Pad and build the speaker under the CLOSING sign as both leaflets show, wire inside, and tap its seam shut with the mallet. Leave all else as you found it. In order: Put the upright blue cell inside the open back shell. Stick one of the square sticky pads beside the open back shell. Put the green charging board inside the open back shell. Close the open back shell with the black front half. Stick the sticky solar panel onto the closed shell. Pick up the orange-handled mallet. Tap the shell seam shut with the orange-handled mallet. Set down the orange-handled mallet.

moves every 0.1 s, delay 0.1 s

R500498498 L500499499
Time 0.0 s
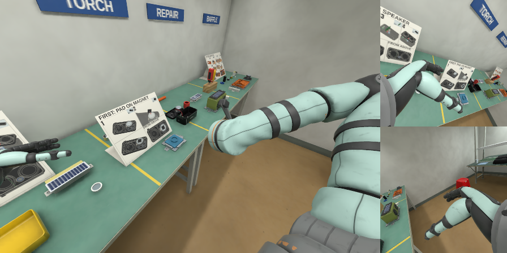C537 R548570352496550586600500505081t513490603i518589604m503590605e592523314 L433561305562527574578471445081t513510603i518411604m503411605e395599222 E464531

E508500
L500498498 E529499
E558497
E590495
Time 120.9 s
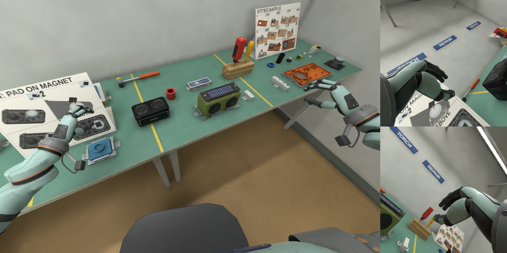C554 R597576339464557574475418552021t513523604i517556605m504557605e634555226 L416596327513558580490581443031t513482605i517439606m504439605e380595211 E492547

E504499
E520495
E547487
E579478
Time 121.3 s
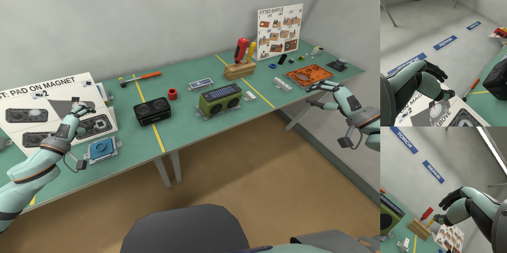C554 R599576336466557574476418552021t513523604i517556605m504557605e634555223 L418596329515558580488581443031t513482605i517439606m504439605e380595214 E493547

E609470
E632463
E645459
E647459
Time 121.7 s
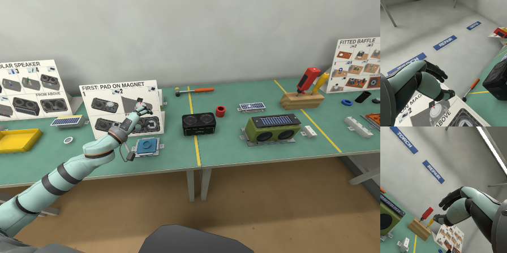C547 R634578285499557582499418557021t513523604i517556605m504557605e619558167 L465598352546558567466581453031t513482605i517439606m504439605e383597263 E517540

E638462
E619467
E591475
E556484
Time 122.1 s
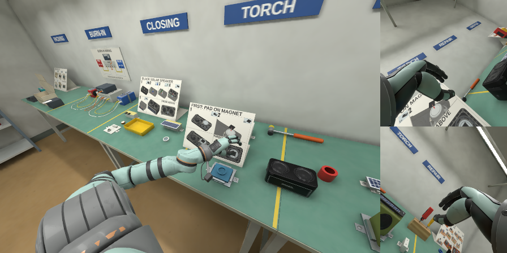C534 R640582196547557567533418547021t513523604i517556605m504557605e561562108 L542603348576558528445581481031t513482605i517439606m504439605e423602323 E553530

hold
hold
hold
hold
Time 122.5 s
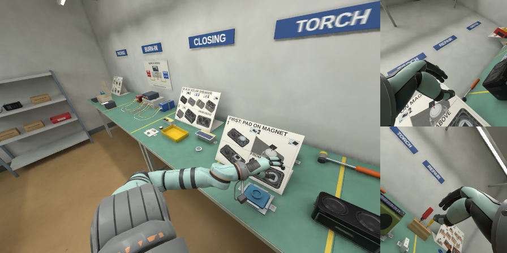C530 R631584169559557557541418540021t513523604i517556605m504557605e536563098 L564604338580558513442581492031t513482605i517439606m504439605e442603335 E564527

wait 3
Lt500502500i500497500m500499500
Lt500510501i500489501m500493501
Lt500519501i500482501m500483501
Lt500524499i500478499m500476500
Lt500519497i500483497m500479498
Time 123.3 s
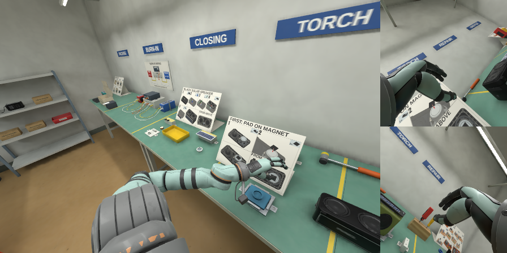C530 R631584169559557557541418540021t513523604i517556605m504557605e536563098 L564604337580558513442581492050t513492606i517428607m504432607e443603336 E564527

Lm500487498
hold
Lm500498500
Lt500501500
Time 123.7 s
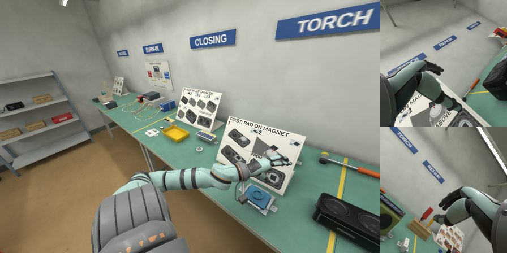C530 R631584169559557557541418540021t513523604i517556605m504557605e536563098 L564604337580558513442581492081t513510603i518411604m504410605e443603336 E564527

hold
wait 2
L500487505502499502500t500499500i500501500m500501500
L502475511505499504500t500497501i500503501m500503500
L503464517508498506500t500491502i500506502m500505500
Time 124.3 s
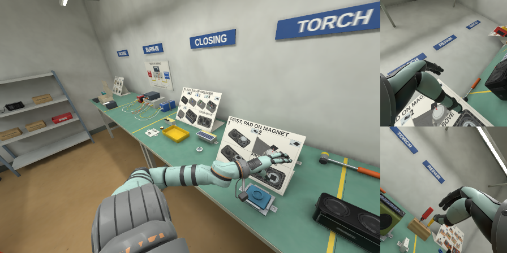C530 R631584169559557557541418540021t513523604i517556605m504557605e536564098 L565601339579560515441580494081t513510603i518412604m504411605e443601338 E564527

L503456522510497508500t500496501i500504501m500503500
L503454524512497510500t500496501i500504501m500501500
L502456525513497511500t500499500i500502500m500503500
L500459524513498512500t500496501i500502501m500502501
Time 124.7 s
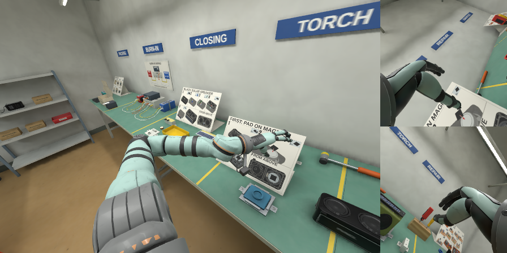C530 R631584169559557557541418540021t513523604i517556605m504557605e536564098 L566583349570566528430572504077t513505605i517417606m504414605e446574351 E564527

L499462523514498513500t500484502i500509502m500506501
L498465524514498512500t500498499i500503499m500504500
L497468525514498512500t500494501i500503501
L495471524513498513500t500508498i500494498
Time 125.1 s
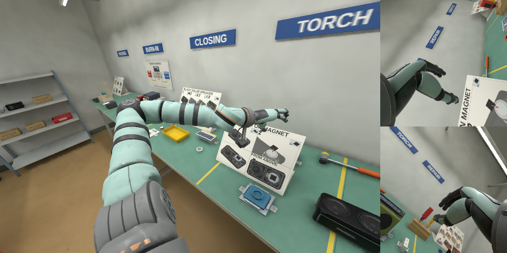C530 R631584169559557557541418540021t513523604i517556605m504557605e535564098 L566567361555570544418555515063t513496606i517423607m504420606e449541352 E564527

L495475523512499513500t500501499i500499499m500505500
L495479522512500513500t500502499i500504499
L494481521513500514500t500498499i500504498m500505500
L493484520513501514500t500497500m500503500
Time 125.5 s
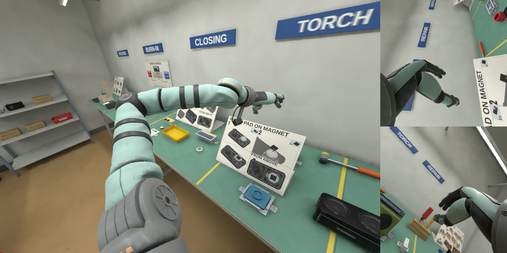C530 R631584169559557557541418540021t513523604i517556605m504557605e536563098 L563557372540570559409534522062t513499605i517424607m504424605e451536351 E564527

L492487519512501514500t500496500i500504499m500504500
L491489519512501514500t500495500
L491491519512501514500i500505500m500505500
L490494519511501514500t500496500
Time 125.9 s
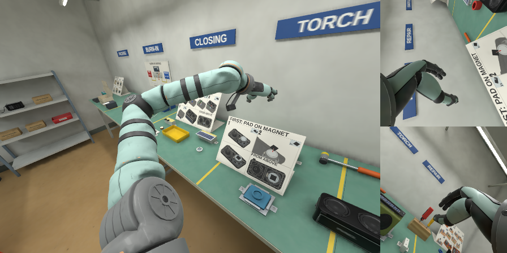C530 R631584169559557557541418540021t513523604i517556605m504557605e535563098 L560552381527565571405508529053t513494605i517428606m504428605e454538352 E564527

L489497519511501515500t500496500i500504500m500505500
L488500518511502515500t500496500m500503500
L487502518510502515500t500496500i500505500m500504500
L486505518510502515500t500496500
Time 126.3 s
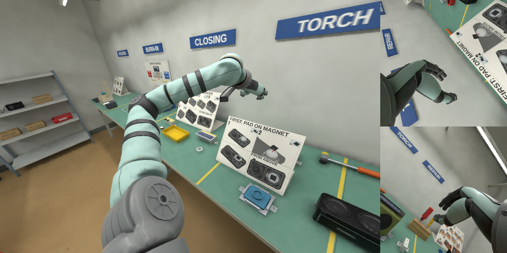C530 R631584169559557557541418540021t513523604i517556605m504557605e535563098 L555551390515558580407481531044t513490605i517433605m504433606e458540354 E564527

L485508517509502515500t500492499i500505499m500503499
L484511517509502516500t501479496i500513497m500508498
L483514516509503516500t500497500i500504500m500505500
L482517516508503516500t500499500i500501500m500501500
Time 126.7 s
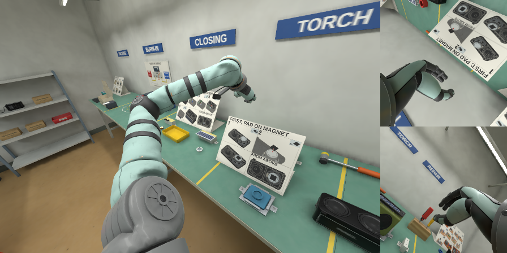C530 R631584169559557557541418540021t513523604i517556605m504557605e535563098 L548556398506548588416455530023t513476603i517443604m504440604e459540354 E564527

L480519516507503516500t501491498i500506499m500504499
L479522516506503516500t500501500i500499500m499500500
L478525516506503517500t501490498i500506499m500504500
L478529515506504517500t499504502i500497502m500500501
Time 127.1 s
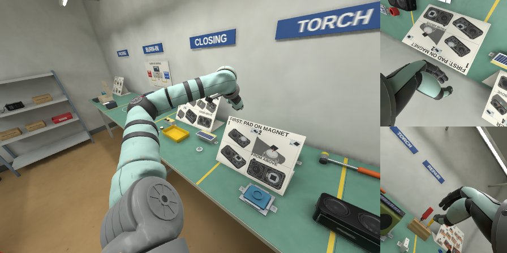C530 R631584169559557557541418540021t513523604i517556605m504557605e535563098 L539566406500539592431433528019t513474603i517444604m503442604e457540354 E564527

L477532515505504517500t500496500i500502500m500501500
L475534514504504517500t501483494i500511497m500507498
L474537514503504517500t500504501i500499501m500501501
L473539514503504517500t499509502i500496501
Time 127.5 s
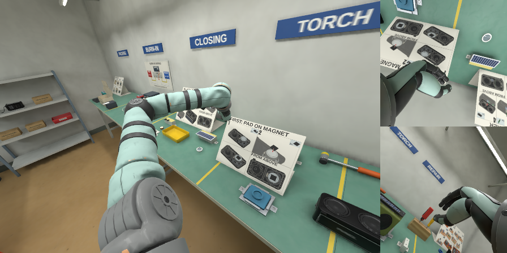C530 R631584169559557557541418540021t513523604i517556605m504557605e535563098 L529581413497531595454415526004t514465601i517451603m503446604e454541353 E564527

L473541513502504516500m500497501
L474542511501504515500
L474543510501503515500
L475544509500503513500
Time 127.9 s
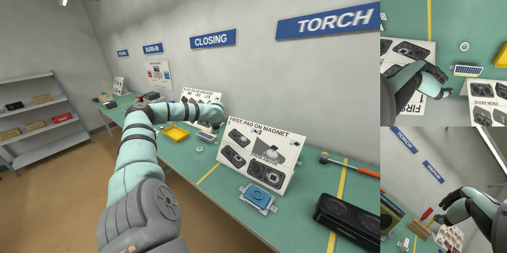C530 R631584169559557557541418540021t513523604i517556605m504557605e536563098 L517600419496528596478406526021t512477604i517444605m503444605e453545354 E564527

L476543508500503511500
L478538506500502509500
L483531504499502507500
L488520502499501505500
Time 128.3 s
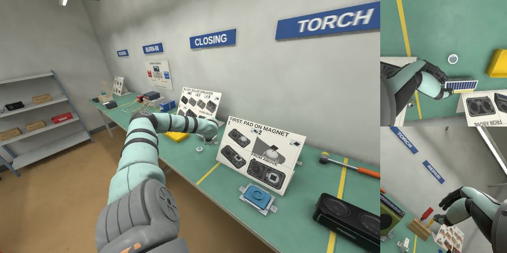C530 R631584169559557557541418540021t513523604i517556605m504557605e536563098 L507618422495527596494404527021t512477604i517444605m503444605e454552355 E564527

L493510500500501503500
L497504499
L499500499
hold
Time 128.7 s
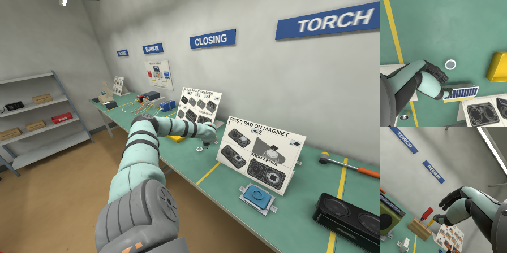C530 R631584169559557557541418540021t513523604i517556605m504557605e536563098 L505623423495527596498404527021t512477604i517444605m503444605e454556355 E564527

hold
hold
hold
L500499499
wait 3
L502502501500501500500
L505507504500502500500
L508511506500503500500
